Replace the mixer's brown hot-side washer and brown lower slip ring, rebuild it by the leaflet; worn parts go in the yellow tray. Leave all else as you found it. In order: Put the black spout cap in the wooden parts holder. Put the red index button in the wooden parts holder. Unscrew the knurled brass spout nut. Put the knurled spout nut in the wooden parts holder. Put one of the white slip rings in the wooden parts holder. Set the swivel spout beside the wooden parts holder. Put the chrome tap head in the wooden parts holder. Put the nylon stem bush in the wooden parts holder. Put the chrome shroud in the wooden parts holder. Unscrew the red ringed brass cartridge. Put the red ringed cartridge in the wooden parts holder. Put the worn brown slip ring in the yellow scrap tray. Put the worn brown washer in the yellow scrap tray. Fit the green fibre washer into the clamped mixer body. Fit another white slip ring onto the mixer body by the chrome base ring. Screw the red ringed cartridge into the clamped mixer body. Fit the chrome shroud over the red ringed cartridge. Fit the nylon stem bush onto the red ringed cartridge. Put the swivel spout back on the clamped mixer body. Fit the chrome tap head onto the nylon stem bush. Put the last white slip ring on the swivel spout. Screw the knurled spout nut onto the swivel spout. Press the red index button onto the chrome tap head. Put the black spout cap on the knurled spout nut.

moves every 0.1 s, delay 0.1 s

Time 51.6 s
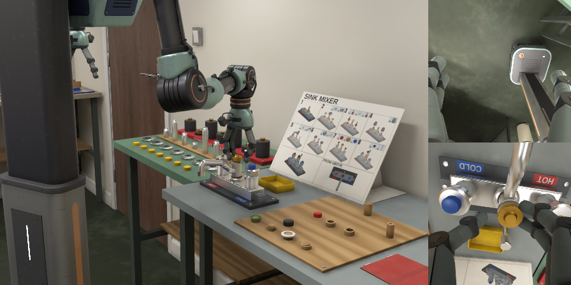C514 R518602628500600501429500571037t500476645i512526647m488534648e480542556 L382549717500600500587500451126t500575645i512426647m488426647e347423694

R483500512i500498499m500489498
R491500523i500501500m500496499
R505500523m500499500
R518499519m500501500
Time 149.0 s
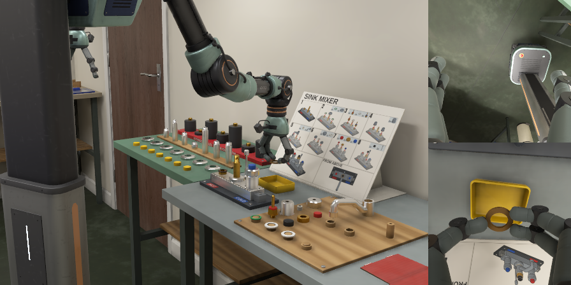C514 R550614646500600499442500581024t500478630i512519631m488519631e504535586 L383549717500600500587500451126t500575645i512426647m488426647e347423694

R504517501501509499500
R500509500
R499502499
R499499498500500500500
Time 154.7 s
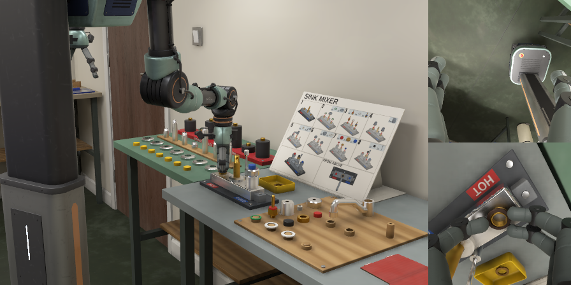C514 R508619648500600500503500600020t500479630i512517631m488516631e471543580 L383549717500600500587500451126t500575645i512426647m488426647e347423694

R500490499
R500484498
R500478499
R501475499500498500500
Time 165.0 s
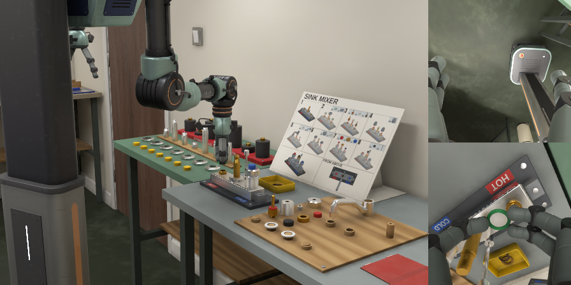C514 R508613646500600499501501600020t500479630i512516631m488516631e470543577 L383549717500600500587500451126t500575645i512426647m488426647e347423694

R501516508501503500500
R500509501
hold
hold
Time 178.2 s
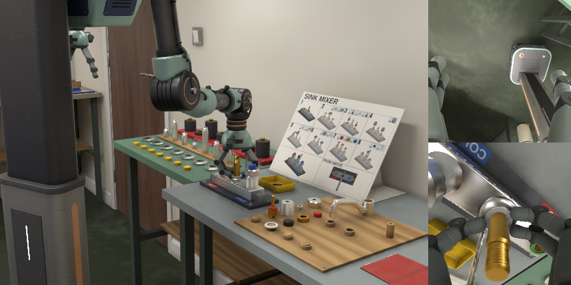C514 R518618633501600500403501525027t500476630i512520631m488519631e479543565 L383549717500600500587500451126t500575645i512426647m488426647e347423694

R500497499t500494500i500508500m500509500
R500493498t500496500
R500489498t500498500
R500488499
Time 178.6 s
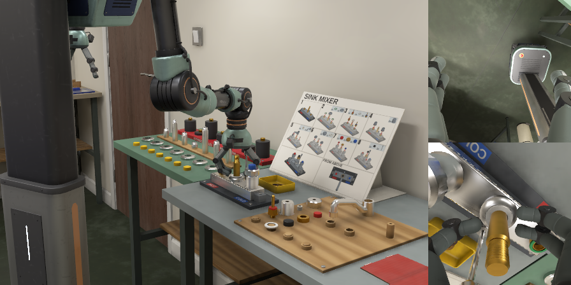C514 R518616633501600500403500525041t500470630i512528631m488527631e479543565 L383549717500600500587500451126t500575645i512426647m488426647e347423694

R500490499
R500494499t500501500
hold
hold
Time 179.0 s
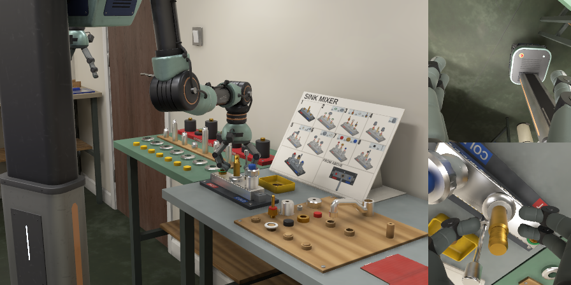C514 R518613633501600500403500525042t500470629i512529631m488529631e479543564 L383549717500600500587500451126t500575645i512426647m488426647e347423694

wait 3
Rt500495506i500505505m500505506
Rt500483514i500519514m500519514
Rt500468516i500535515m500535515
Rt500462509i500537509m500537509
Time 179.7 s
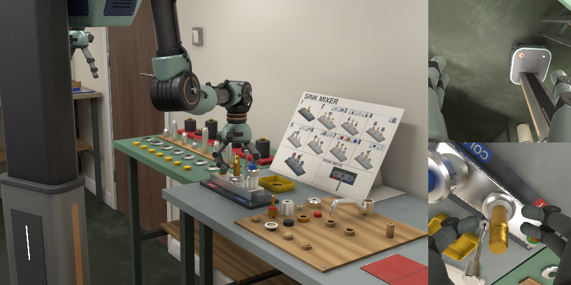C514 R518613633501600500403500525065t500459640i512542641m488541641e479543564 L383549717500600500587500451126t500575645i512426647m488426647e347423694

Rt500474503
Rt500485499i500512500m500512500
hold
Ri500501500m500501500
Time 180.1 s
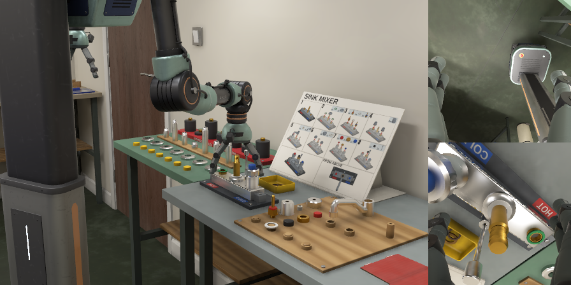C514 R518613633501600500403500525126t500425646i512575647m488575647e479543564 L383549717500600500587500451126t500575645i512426647m488426647e347423694

R500498499t500504500i500495500m500495500
R500492499t500512500i500487500m500488500
R500483499t500511500m500489500
R500472499t500510499i500490499m500490499
R499465498t500507499i500490499m500490499
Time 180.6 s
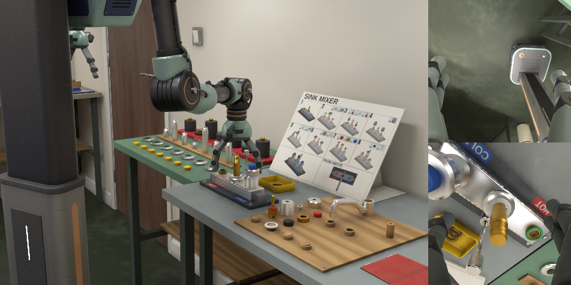C514 R518608633501600500403501525109t500436646i512562647m488562647e479543563 L383549717500600500587500451126t500575645i512426647m488426647e347423694

R500467498500501501500t500506500i500489500m500489500
R501474496500503501500t500506500i500488500m500488500
R505480487500506500500t500506500i500488500m500488500
R509485476500509500500t500508500i500488500m500488500
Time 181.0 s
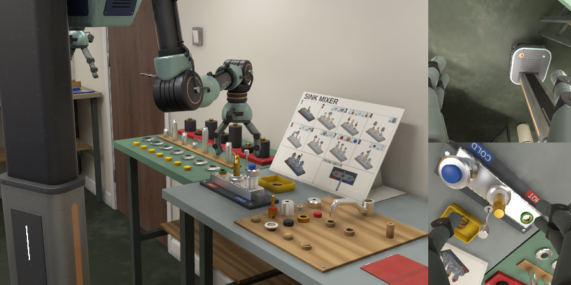C514 R519595632500600500404500528088t500444646i512549647m488549647e483542560 L383549717500600500587500451126t500575645i512426647m488426647e347423694

R514492464500513500500t500508500i500488500m500488500
R518497455500516500500t500509500i500488500m500488500
R519502451500517500500t500509500i500488500m500488500
R520506450500517501500t500509500i500489500m500488500
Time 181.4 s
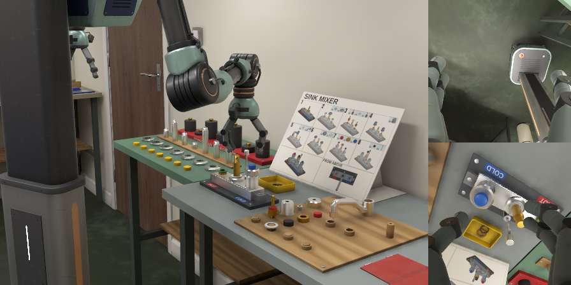C514 R525593616501600500412501547064t500454646i512535647m488535647e497534540 L383549717500600500587500451126t500575645i512426647m488426647e347423694

R519509451500517501500t500510500i500495500m500495500
R519510451500518500500t500512500i500495500m500495500
R518512453500517500500t500512500m500498500
R518515454500517500500t500501500m500497500
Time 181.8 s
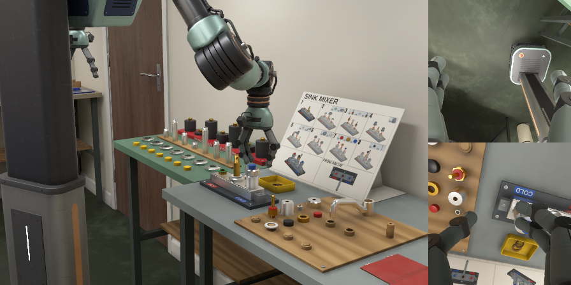C514 R533597596500600500426500568043t500467646i512526647m488526647e513513521 L383549717500600500587500451126t500575645i512426647m488426647e348423694

R515517461501515500500t500505499i500495499m500494499
R512518468500513500500t500502500i500499500m500499500
R507517480500510500500t500508498i500496499m500497499
R503514489500506499500t500503500i500502500m500503500
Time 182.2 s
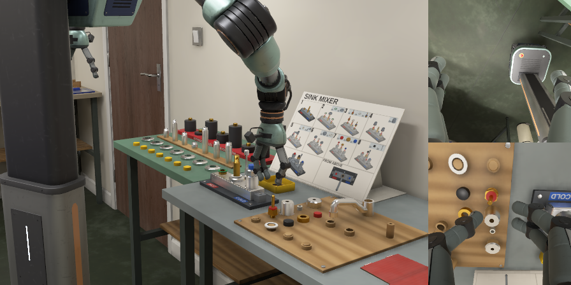C514 R540605581500600500442500581034t500472645i512523646m488523646e517504517 L383549717500600500587500451126t500575645i512426647m488426647e347423694

R500507496500503499500
R499502499
hold
hold
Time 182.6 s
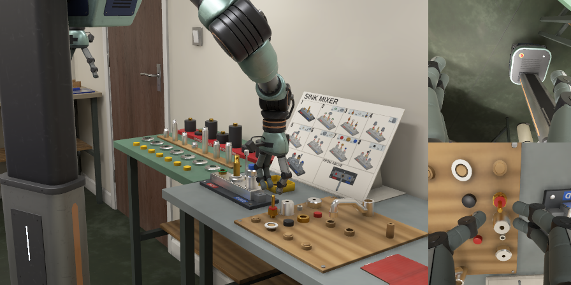C514 R540608579500600500446500584033t500474645i512524646m488525646e515506517 L383549717500600500587500451126t500575645i512426647m488426647e348423694

R500509499500503500500
R501519499500507500500
R500526500500511500500
R500529499500512500500
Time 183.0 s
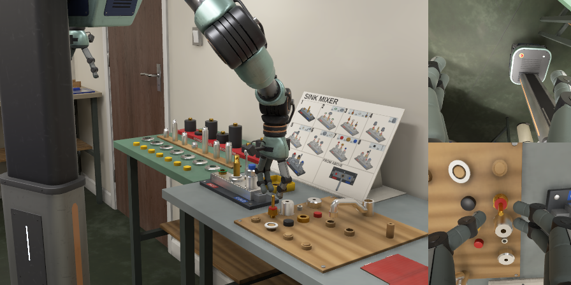C514 R541613579500600500451500587034t500474645i512525646m488525646e509514519 L383549717500600500587500451126t500575645i512426647m488426647e348423694

R499525499500510500500
R499518499500507500500
R499509499
hold
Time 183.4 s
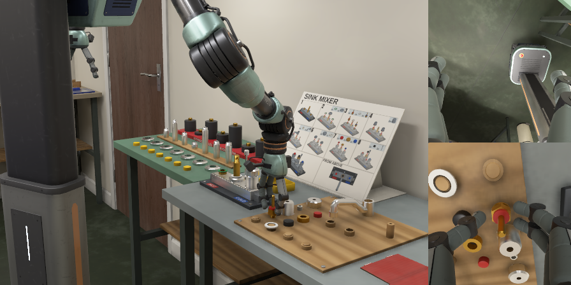C514 R541623579499600500463500593034t500474645i512525646m488525646e504521523 L383549717500600500587500451126t500575645i512426647m488426647e348423694

hold
hold
R500500500500501499500t500505500i500496500m500496500
hold
Rt500505500i500496500m500496500
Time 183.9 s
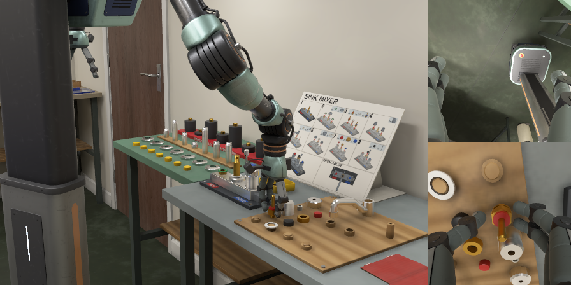C514 R541623579500600500464500593030t500476645i512523646m488524646e504522524 L383549717500600500587500451126t500575645i512426647m488426647e348423694

Rt500505500i500496500m500496500
Rt500505500i500496500m500496500
Rt500505500i500496500m500496500
Rt500499500i500501500m500496500
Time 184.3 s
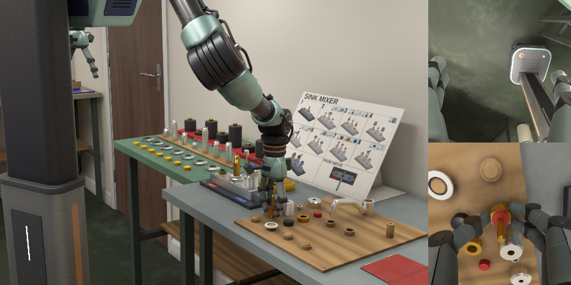C514 R541623579500600500464500593020t500482646i512519646m488519646e504522524 L383549717500600500587500451126t500575645i512426647m488426647e348423694

Rt500501500i500499500m500499500
Rt500513495i500490497m500492497
Rt500523490i500483494m500486494
Rt500519491i500486495m500487495
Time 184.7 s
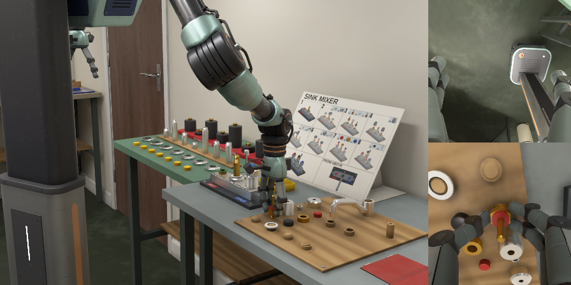C514 R541623579500600500464500593017t500484645i512518646m488517646e504522524 L383549717500600500587500451126t500575645i512426647m488426647e348423694

R499498500t500520490i500483493m500485494
R497492501501497500500
R494485504500494500500t500519491i500482493
R487480512500489500500
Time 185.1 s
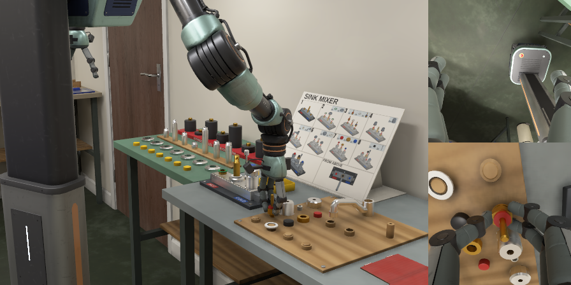C514 R540621580500600500461500592015t500485645i512518646m488517646e504520522 L383549717500600500587500451126t500575645i512426647m488426647e348423694

R480479519500485500500t500521489i500481492m500483493
R475480523500483500500t500524487i500479491m500481492
R473482526500483500500t500526485i500476489m500479491
R472484527500483500500t500527485m500478491
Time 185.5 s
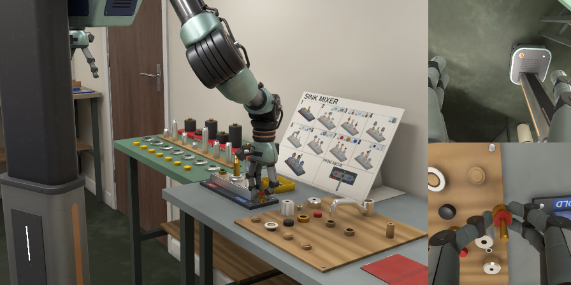C514 R531613588501600500442500582015t500486644i512518646m488517646e500522523 L383549717500600500587500451126t500575645i512426647m488426647e348423694

R472485526500483500500
R472486527500482500500
R472486528500482500500
R473487528500482501500
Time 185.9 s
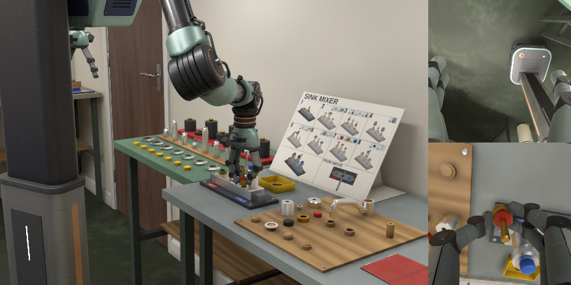C514 R520607600501600500423500564014t500486644i512518646m488517646e488531529 L383549717500600500587500451126t500575645i512426647m488426647e348423694

R474487529500482501500
R476488531500482500500
R477489533500482500500
R481492535500482500500
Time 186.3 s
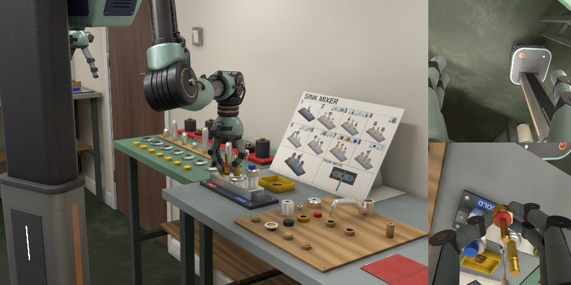C514 R509602613500600500409500542014t500486644i512518646m488517646e473540543 L383549717500600500587500451126t500575645i512426647m488426647e348423694

R486494536500483500500
R492497539500482500500
R498501538500482500500
R505505538500482500500
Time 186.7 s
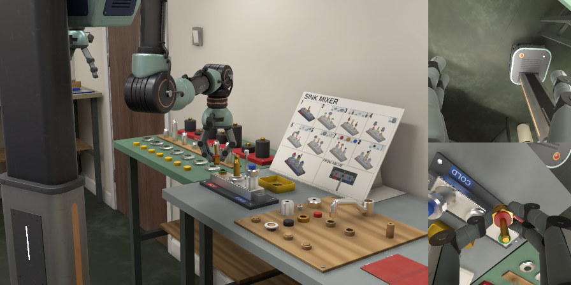C514 R504600629500600500401500517014t500486644i512518646m488517646e464543562 L383549717500600500587500451126t500575645i512426647m488426647e348423694

R510509537500483500500
R511513533501483500500
R509516528501484500500
R506517518501488500500
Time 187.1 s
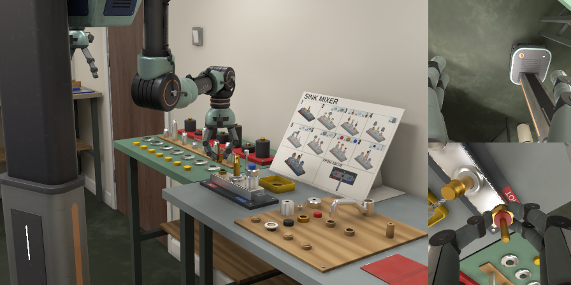C514 R507605644500600500400500491014t500486644i512518646m488517646e469543576 L383549717500600500587500451126t500575645i512426647m488426647e347423694

R503514509500492500500
R501508501500496500500
hold
R500499498501500499500
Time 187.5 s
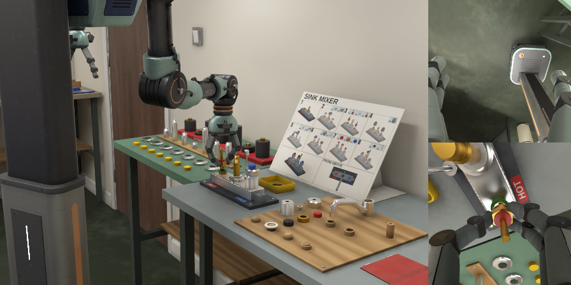C514 R508611649500600500402500481014t500486644i512518646m488517646e470543579 L383549717500600500587500451126t500575645i512426647m488426647e347423694

Rt500526486i500475489m500478490
hold
hold
hold
hold
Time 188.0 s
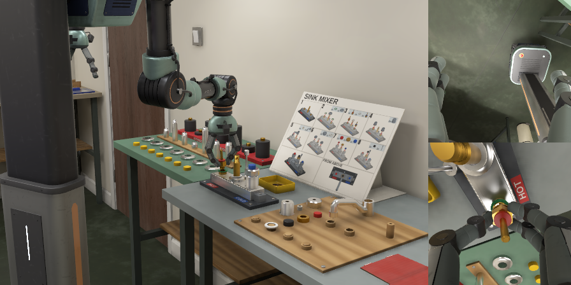C514 R508610649501600500402501481014t500486644i512518646m488516646e470543579 L383549717500600500587500451126t500575645i512426647m488426647e347423694

R501499499
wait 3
R501500498
R501501498
R501505498500499501500
R500507499
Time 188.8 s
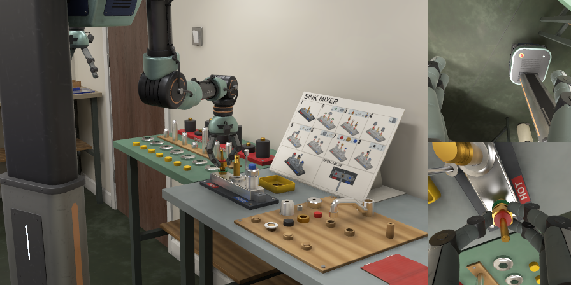C514 R509611648500600500402500481014t500486644i512518646m488516646e470543579 L383549717500600500587500451126t500575645i512426647m488426647e347423694

R500504499500500500500
hold
hold
R500500498500522500500
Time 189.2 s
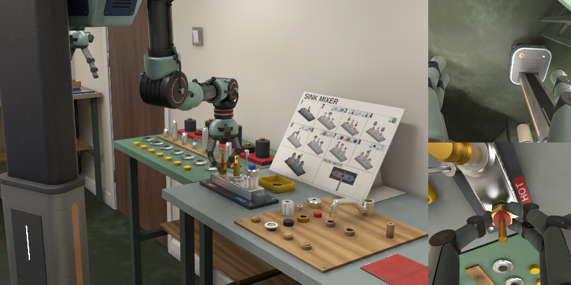C514 R509613649500600500402500480014t500485644i512517646m488516645e471543579 L383549717500600500587500451126t500575645i512426647m488426647e347423694

R500500498500545500500
R500500498500554500500
R499500498500555500500
R499500498500555499500
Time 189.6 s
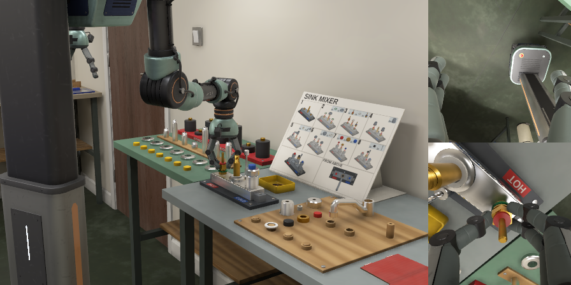C514 R509613648499600500409500541014t500485644i512517646m488516645e471543579 L383549717500600500587500451126t500575645i512426647m488426647e347423694

R499500498500554499500
R499500498501554500500
R499500499500555500500
R499500499500556500500
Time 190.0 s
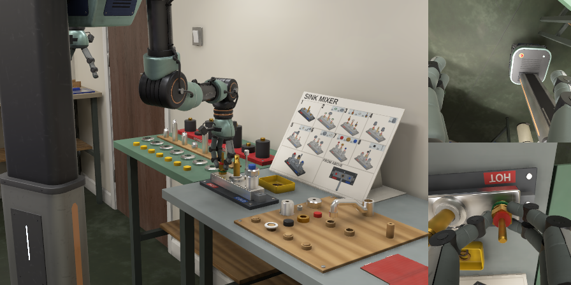C514 R508613648500600501465499594014t500485644i512517646m488516645e470543578 L383549717500600500587500451126t500575645i512426647m488426647e347423694

R499500499500556500500
R500500499500556500500
R500500500500552500500
R500500500500533500500
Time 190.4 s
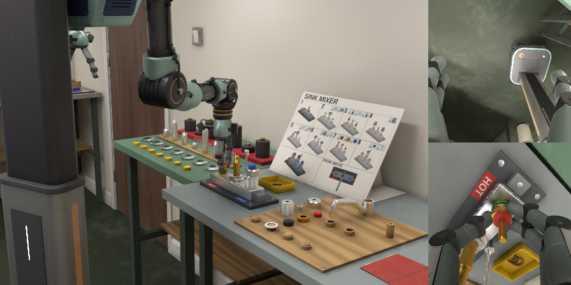C514 R508613648500600500543500590014t500485644i512517646m488516645e470543578 L383549717500600500587500451126t500575645i512426647m488426647e347423694

hold
R501500499
hold
Rt500520490i500482492m500484493
R501500499499499500500t500507497i500494498m500494498
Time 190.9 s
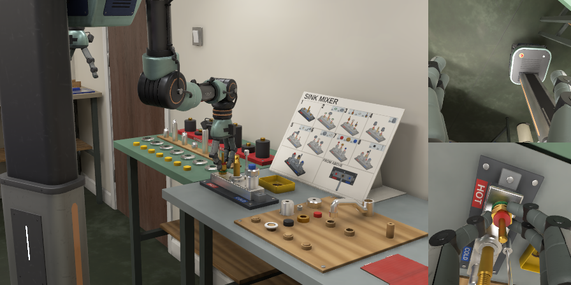C514 R508613648500600501560500580014t500485644i512517646m488516645e470543578 L383549717500600500587500451126t500575645i512426647m488426647e347423694

R501500499499498500500t500499500i500501500m500501500
R501500499500497500500t500499500i500502500m500502500
R500500499500497500500t500498500i500503500m500504500
R500500499500496500500t500497500i500504500m500505500
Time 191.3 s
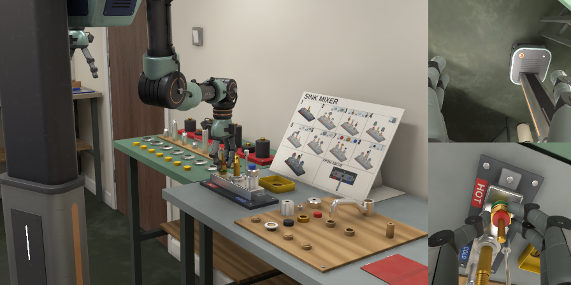C514 R508613648500600500557500582019t500482645i512519646m488518645e470543579 L383549717500600500587500451126t500575645i512426647m488426647e347423694

R499499500500495500500t500494500i500505500m500506501
R495497503500496500500m500505501
R489496505i500501501m500502501
R487497497
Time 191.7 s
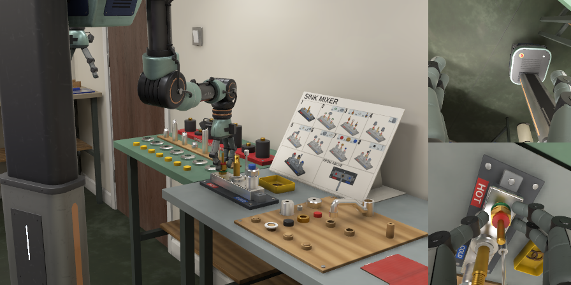C514 R507612649500600500553500585030t500476645i512524646m488524646e468543580 L383549717500600500587500451126t500575645i512426647m488426647e347423694

R490498487
R505499480
R519501479m500494499
R526501489m500489498
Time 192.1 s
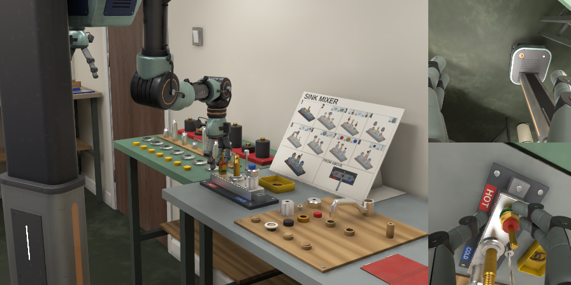C514 R505612646500600501552499585036t500476645i512525647m488532648e468544575 L382549717500600500587500451126t500575645i512426647m488426647e347423694

R527501499m500490498
R517500513i500492498m500497500
R505499522m500501500
R489499522i500499499
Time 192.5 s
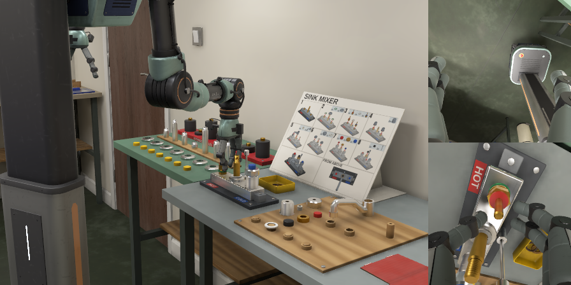C514 R514612648500600500553500585030t500476645i512523647m488522646e475543580 L383549717500600500587500451126t500575645i512426647m488426647e347423694

R478499517
R471499509t500504500i500501500
R475499499t500509499
R484499485t500507499
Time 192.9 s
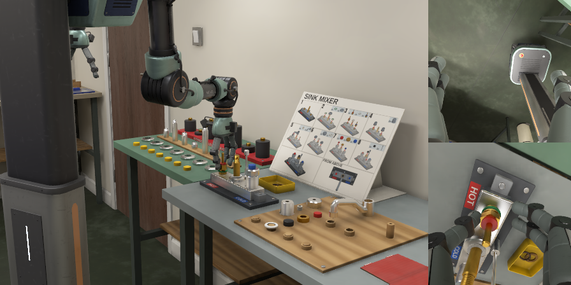C514 R505612652500600500552500585033t500473646i512523646m488523646e467543583 L383549717500600500587500451126t500575645i512426647m488426647e347423694

R495499477t500502499
R512500475t500499500
R524501477
R528501487m500490498
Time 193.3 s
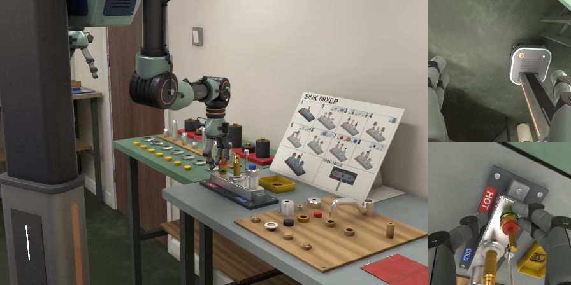C514 R506612646500600501552499585035t500476645i512525647m488531648e469544575 L382550717500600499587500451126t500575645i512426647m488426647e347423694

R525501500
R514500514i500492499m500498500
R504499522i500496500
R489499522i500499500m500501501
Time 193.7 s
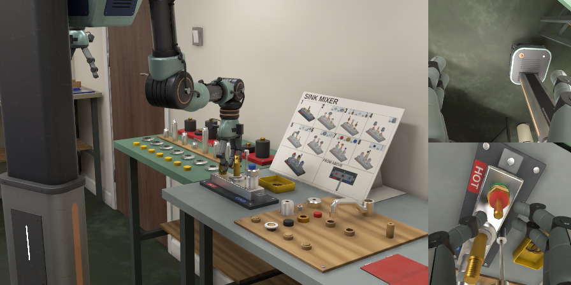C514 R514612648500600500553500585030t500475645i512523647m488523646e475543580 L383549717500600500587500451126t500575645i512426647m488426647e347423694

R479499517
R471499509t500504499
R475499498t500510499
R484499484t500507499
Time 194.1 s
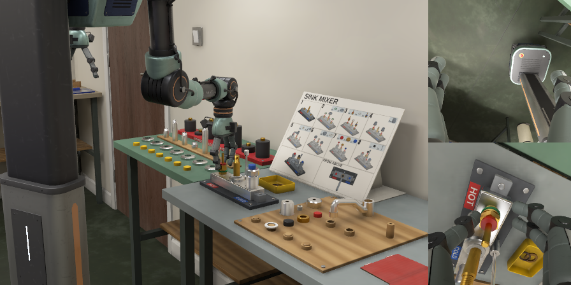C514 R505612652500600500552500585034t500473646i512523647m488524647e467543583 L383549717500600500587500451126t500575645i512426647m488426647e347423694

R495499477t500502500
R511500475t500499500
R524501477m500495499
R528501487m500490498
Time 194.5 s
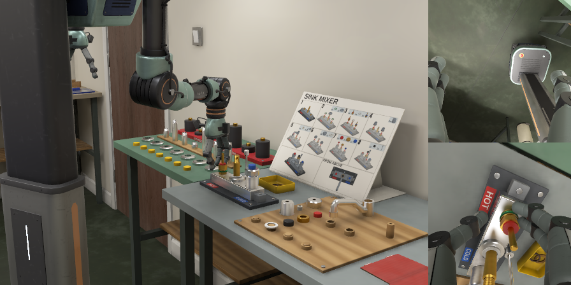C514 R505612646500600501552499585035t500476646i512525647m488532648e469544575 L382550717500600499587500451126t500575645i512426647m488426647e347423694

R525501500m500491498
R514500514i500492498m500498499
R504499522i500497499
R490499522i500499500
